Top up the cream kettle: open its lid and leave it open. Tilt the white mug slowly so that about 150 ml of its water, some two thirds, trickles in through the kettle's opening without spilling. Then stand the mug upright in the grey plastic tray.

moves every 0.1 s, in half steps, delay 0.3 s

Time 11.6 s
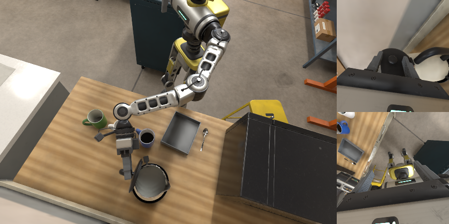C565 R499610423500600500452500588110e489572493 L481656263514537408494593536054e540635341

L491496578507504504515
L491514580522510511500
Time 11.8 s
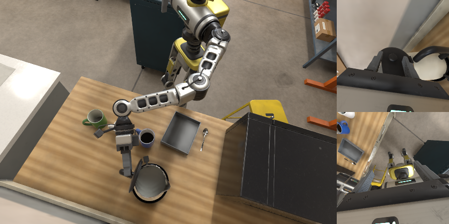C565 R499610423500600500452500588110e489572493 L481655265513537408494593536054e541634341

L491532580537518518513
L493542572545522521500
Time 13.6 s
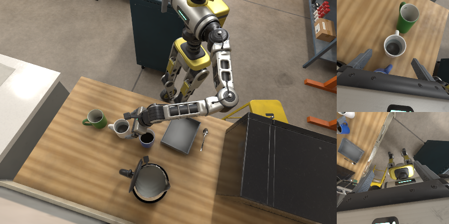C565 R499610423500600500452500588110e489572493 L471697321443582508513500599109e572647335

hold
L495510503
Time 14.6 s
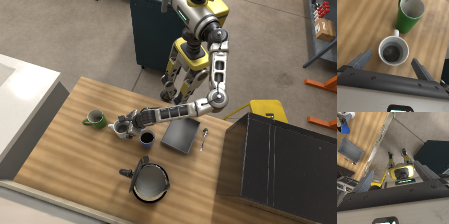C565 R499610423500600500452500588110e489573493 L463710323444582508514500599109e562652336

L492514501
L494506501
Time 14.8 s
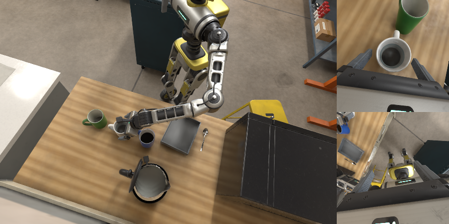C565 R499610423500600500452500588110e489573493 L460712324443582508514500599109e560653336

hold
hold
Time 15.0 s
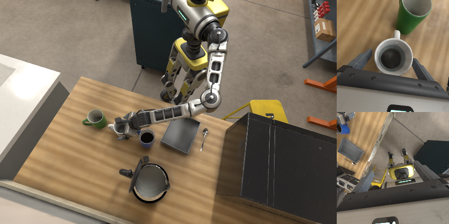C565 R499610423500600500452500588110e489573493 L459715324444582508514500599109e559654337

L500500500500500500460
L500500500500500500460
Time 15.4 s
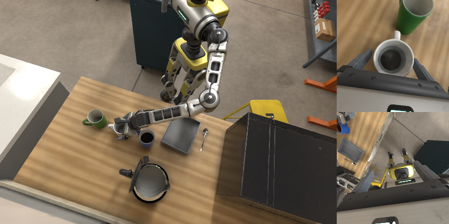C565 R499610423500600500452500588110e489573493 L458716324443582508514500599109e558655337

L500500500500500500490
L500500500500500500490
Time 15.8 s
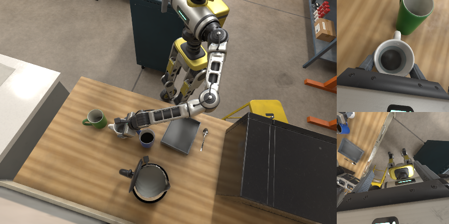C565 R499610423500600500452500588110e489573493 L458716324443582508514500599078e558655337

hold
hold
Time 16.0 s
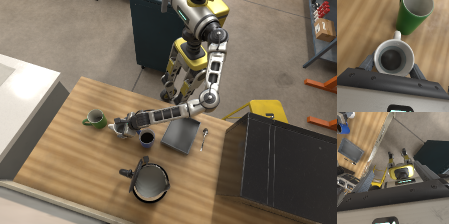C565 R499610423500600500452500588110e489573493 L458716324443582508514500599078e558655337

L500492500
L500484500
L499470502499500502500
L499456502
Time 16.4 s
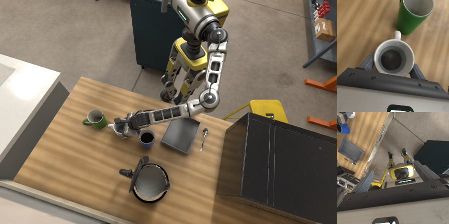C565 R499610423500600500452500588110e489573493 L458716324443582508514500599078e558655337

L501442498
L503432497
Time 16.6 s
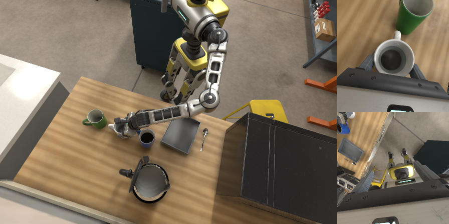C565 R499610423500600500452500588110e489573493 L458714324444582508514500599078e558654337

L509420495502498501500
L520414491502496501500
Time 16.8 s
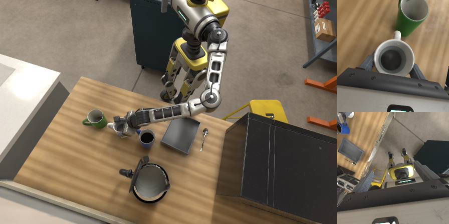C565 R499610423500600500452500588110e489573493 L458711324444582508514500599078e559653337

L534414484499492502500
L547422477499490502500
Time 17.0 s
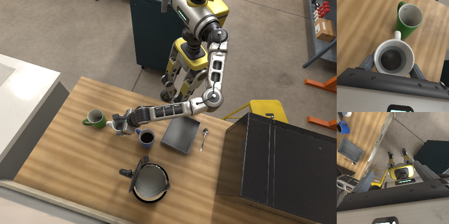C565 R499610423500600500452500588110e489573493 L459704324444582508514500599078e560650336

L559432469500488500500
L569444463500486500500
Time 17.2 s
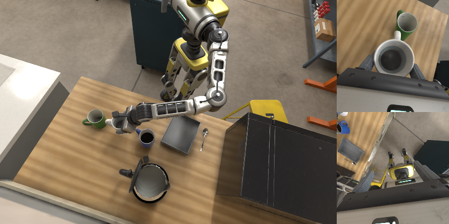C565 R499610423500600500452500588110e489573493 L462692322443582507512500599078e565645335

L575456463500486500500
L577462460502486501500
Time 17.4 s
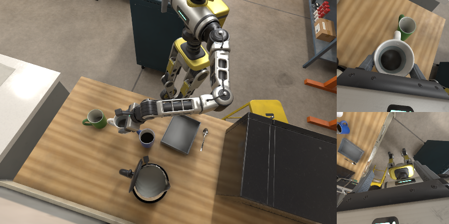C565 R499610423500600500452500588110e489573493 L466686320443582504508500600078e568644335

L581468458502486501500
L581472458500486500500
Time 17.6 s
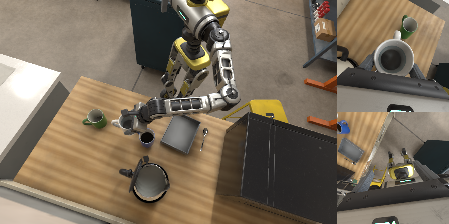C565 R499610423500600500452500588110e489573493 L475679315443582501502501600078e578641335

L581472458500484500500
L581472458500484500500
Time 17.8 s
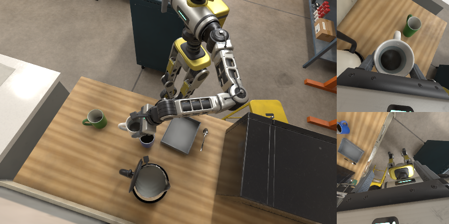C565 R499610423500600500452500588110e489573493 L482676312443582499498500600078e581641335

L582472456500486500500
L579470454499486502500
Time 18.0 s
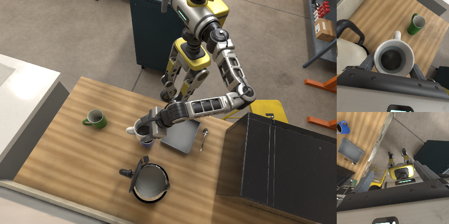C565 R499610423500600500452500588110e489573493 L491673307443582496492500600078e588640336

L576470449500484500500
L571470442500484500500
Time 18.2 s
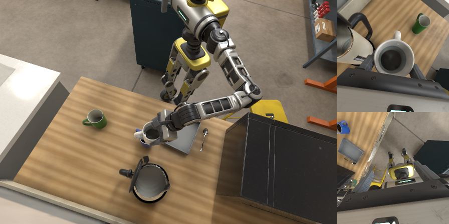C565 R499610423500600500452500588110e489573493 L502669301443582492485500599078e598639339

L563472436500486500500
L557472430497484500500
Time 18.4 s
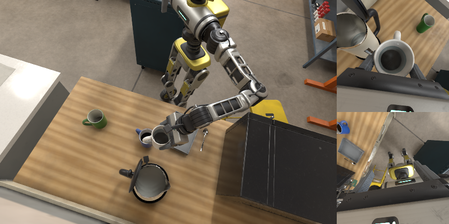C565 R499610423500600500452500588110e489573493 L509667297444582489481500598078e600639340

L548472423496484499500
L536472418493484496500
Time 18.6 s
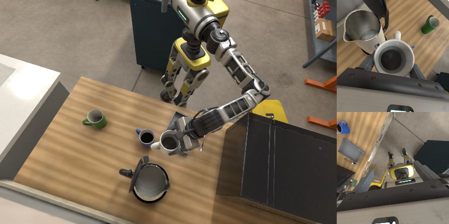C565 R499610423500600500452500588110e489573493 L517664291445582486475500597078e603638341

L518476422484484492500
L501480426476486488500
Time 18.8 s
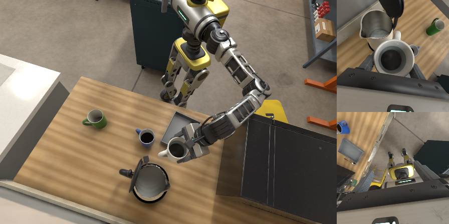C565 R499610423500600500452500588110e489573493 L524661283446582482469500595078e603638341

L482484431472488487500e452488486
L467488434472490487500e443486484
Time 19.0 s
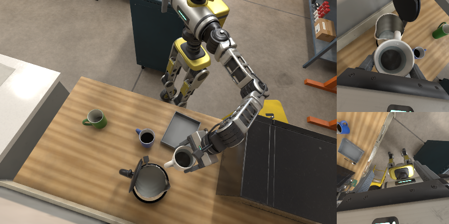C565 R499610423500600500452500588110e489573493 L528659274448582477464502593078e599638340

L452492442473492486500e435492488
L442498455476494485500e435490491
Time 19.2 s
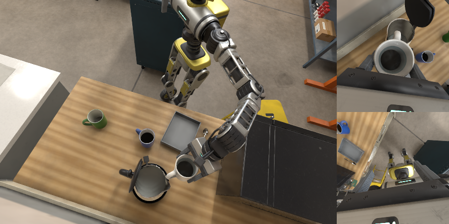C565 R499610423500600500452500588110e489572493 L528656264455582465458515590078e592637337

L438498465477494487500e437494495
L442502476480496489500e440498494
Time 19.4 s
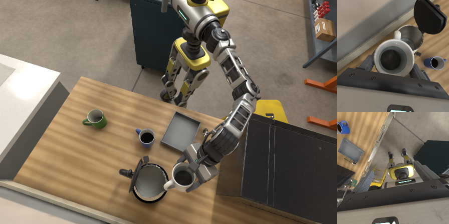C565 R499610423500600500452500588110e489573493 L524656257460580456456526586078e584636336

L450504482485500493500e449500496
L457500483491500495500e452492502
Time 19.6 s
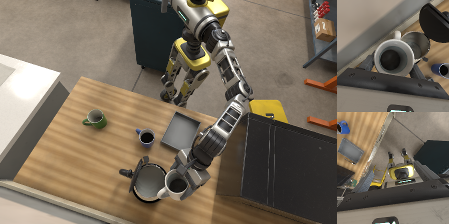C565 R499609423500600500452500588110e489572493 L518656252466578448456535582078e577635335

L469500487494500498500
L479498493
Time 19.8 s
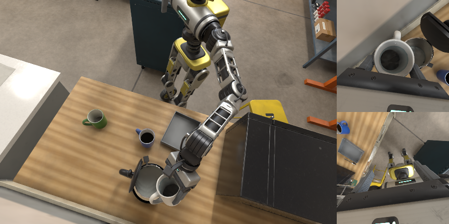C565 R499610423500600500452500588110e489573493 L512657249470576443456542579078e571635334

L490498497
hold
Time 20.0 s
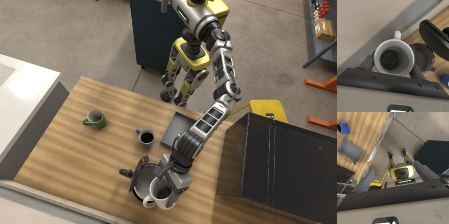C565 R499609423500600500452500588110e489572493 L508657247471575441457544578078e567634335

hold
hold
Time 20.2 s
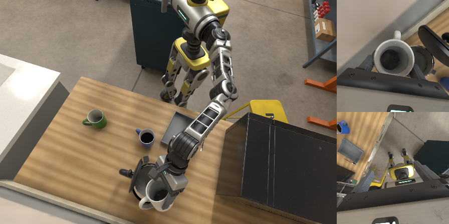C565 R499610423500600500452500588110e489572493 L506657246471575441457545578078e565634335

hold
hold
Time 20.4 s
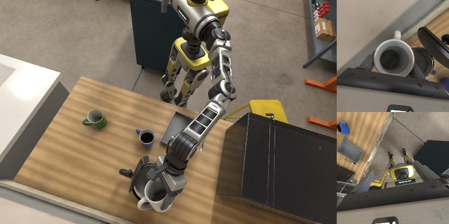C565 R499610423500600500452500588110e489572493 L506657246471575441457545578078e565634335

L502494501
hold
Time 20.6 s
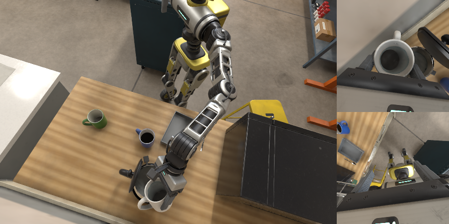C565 R499610423500600500452500588110e489572493 L506657246471575441457545578078e565634335

hold
hold
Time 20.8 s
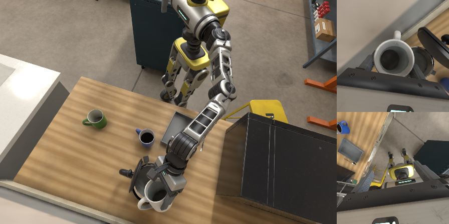C565 R499610423500600500452500588110e489572493 L506657246471575441457545578078e565634335

hold
hold
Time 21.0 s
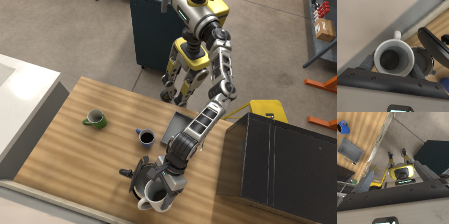C565 R499610423500600500452500588110e489572493 L506657246471575441457545578078e565634335

hold
hold
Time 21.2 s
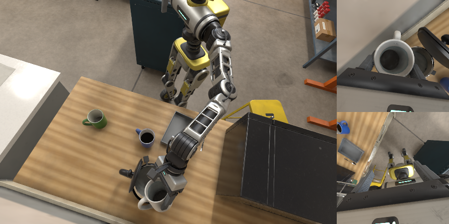C565 R499610423500600500452500588110e489572493 L506657246471575441457545578078e565634335

L500494500497500497500
L500494500491500495500
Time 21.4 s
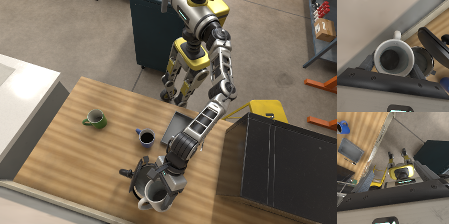C565 R499610423500600500452500588110e489572493 L506657246471575441457545578078e565634335

L502494501488500493500
L504496501486500491500
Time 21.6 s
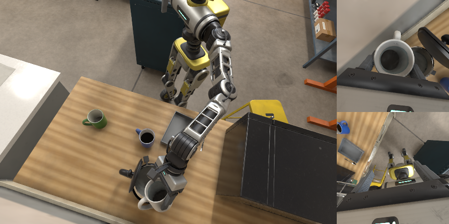C565 R499610423500600500452500588110e489572493 L506657246471575441457545578078e565634335

L502496501486500491500
L502496501486500491500
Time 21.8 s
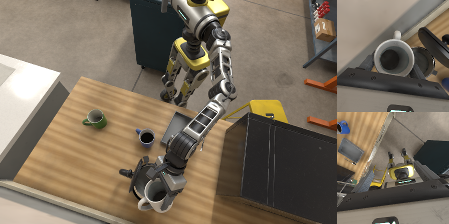C565 R499610423500600500452500588110e489572493 L506657246472574438458548577078e565634335

L502498501486500491500
L503500503485500493500
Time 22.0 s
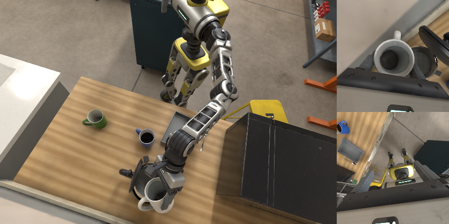C565 R499610423500600500452500588110e489572493 L507657246475572435459553574078e567634335

L502502501486500491500
L502504501486500491500
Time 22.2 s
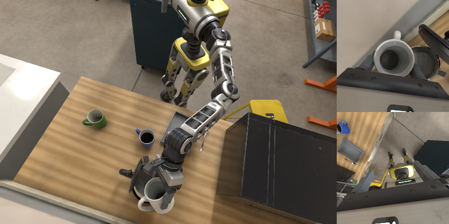C565 R499610423500600500452500588110e489572493 L507657246477569431461558571078e568635335

L499502502486502491500
L502502501488500493500
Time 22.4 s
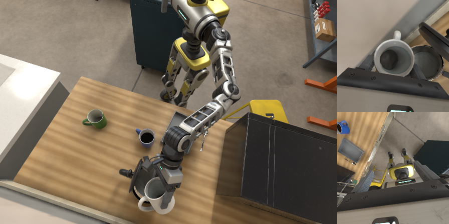C565 R499610423500600500452500588110e489572493 L507657246479566428463563568078e570635334

L500504503488500493500
L500504503488500493500
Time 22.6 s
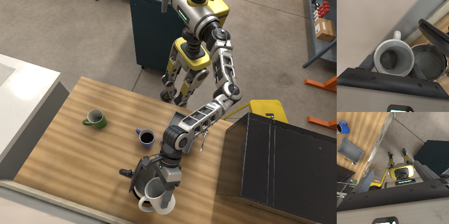C565 R499610423500600500452500588110e489572493 L507658246482562424466569564078e571636334

L502500501489500494500
L502500501491500495500
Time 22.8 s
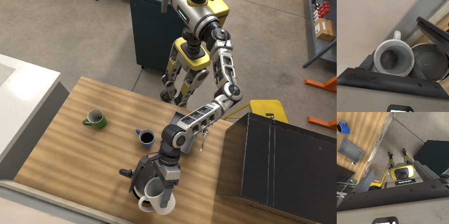C565 R499610423500600500452500588110e489572493 L507658246483560422468572562078e571637334

L502500501493500496500
L499500502493500496500
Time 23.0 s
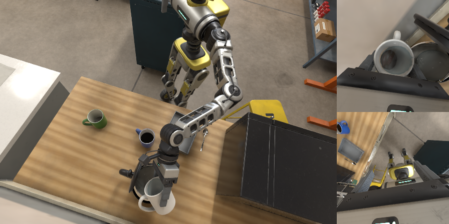C565 R499610423500600500452500588110e489572493 L507659246485556419470576558078e572638334

L499498502493500496500
L499498502494500495500
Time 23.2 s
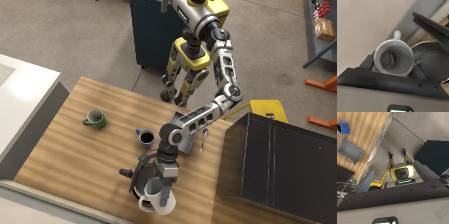C565 R499610423500600500452500588110e489572493 L507660246486555417471578556078e572638334

L502498501494500495500
L500500503494500498500
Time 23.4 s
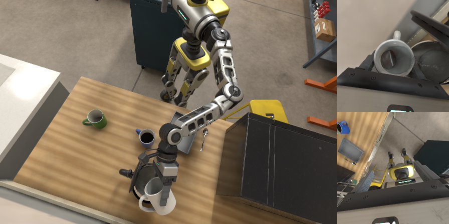C565 R499610423500600500452500588110e489572493 L507660246487552416473580554078e573638334

L500500503494500498500
L499500502494500498500
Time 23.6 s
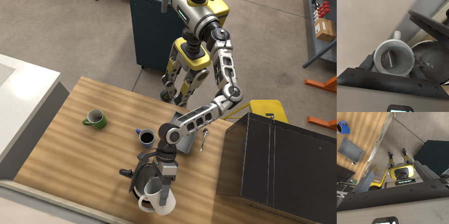C565 R499610423500600500452500588110e489572493 L507660246488551415474581552078e573638334

L500498500494500495500
L499498502494500495500
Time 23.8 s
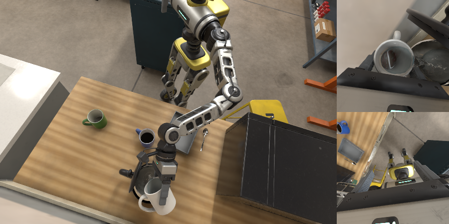C565 R499610423500600500452500588110e489572493 L507661246488549414475582551078e573639334

L500498503494500498500
L500498503494500498500
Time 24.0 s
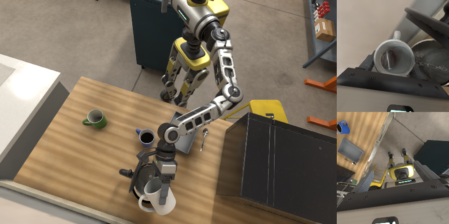C565 R499610423500600500452500588110e489572493 L507661246489548413475583549078e573639334

L502498501493500496500
L499498502493500496500
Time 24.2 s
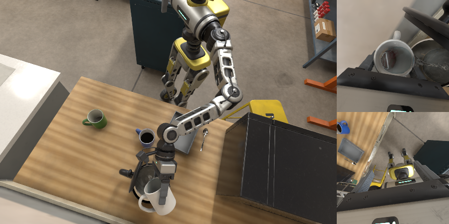C565 R499610423500600500452500588110e489572493 L507661246490547412477585548078e573639334

L500498503495500496500
L500498503495500496500
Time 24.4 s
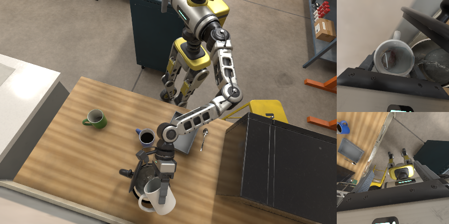C565 R499610423500600500452500588110e489572493 L507661246490545411478586546078e573639334

L500498503493500496500
L499498502493500496500
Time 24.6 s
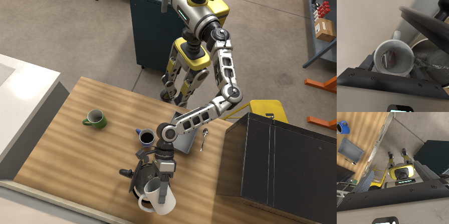C565 R499610423500600500452500588110e489572493 L507661246491543410479588544078e573640334

L500498500495500496500
L500496500495500496500
